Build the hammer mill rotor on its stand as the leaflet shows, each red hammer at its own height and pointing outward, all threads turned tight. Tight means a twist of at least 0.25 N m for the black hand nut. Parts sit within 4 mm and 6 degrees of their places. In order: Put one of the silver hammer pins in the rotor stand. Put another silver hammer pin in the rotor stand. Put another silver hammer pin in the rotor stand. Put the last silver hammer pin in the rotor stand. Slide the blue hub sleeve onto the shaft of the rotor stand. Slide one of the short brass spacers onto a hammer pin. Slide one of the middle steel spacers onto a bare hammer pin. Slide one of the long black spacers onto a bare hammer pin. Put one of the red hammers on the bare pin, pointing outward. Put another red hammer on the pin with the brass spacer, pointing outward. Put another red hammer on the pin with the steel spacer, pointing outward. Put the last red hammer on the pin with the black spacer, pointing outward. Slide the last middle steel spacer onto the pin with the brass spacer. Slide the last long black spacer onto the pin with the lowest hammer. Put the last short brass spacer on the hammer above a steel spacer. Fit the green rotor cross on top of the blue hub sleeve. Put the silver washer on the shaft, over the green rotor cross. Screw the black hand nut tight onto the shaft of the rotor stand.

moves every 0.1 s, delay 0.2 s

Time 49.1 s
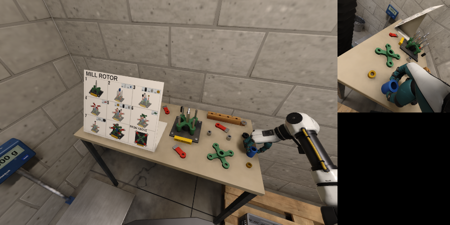C542 R605645341500600500405500532029t515524624i523568625m506568625r490540563l479540557e608602261

Rt500506499i500495499m500496499r500501498l501501498
Rt500507499l500501498
Rr500501498
Ri499496499
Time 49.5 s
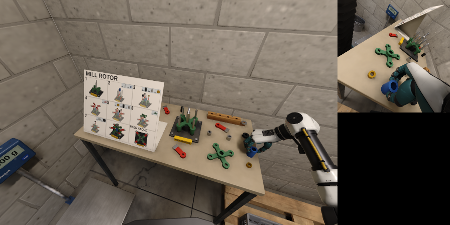C542 R605645341500600500405500532027t515524624i524566626m506567625r490541560l479540554e608601260

hold
R498492499
R497480500500501500500
R490468506501503499500
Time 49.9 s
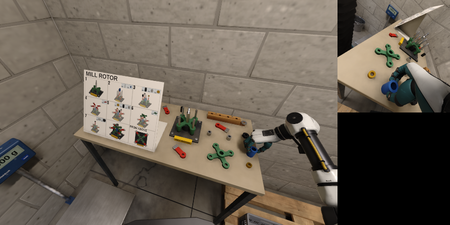C542 R605645341500600500405500532027t515524625i524566625m506567625r490542558l478541553e608601260

R477460515501505499500
R466460523500507500500t501508498
R459464528500509500500t501509498m500496499r500501499l500500499
R457468530500509500500i499495499r500501498l500501499
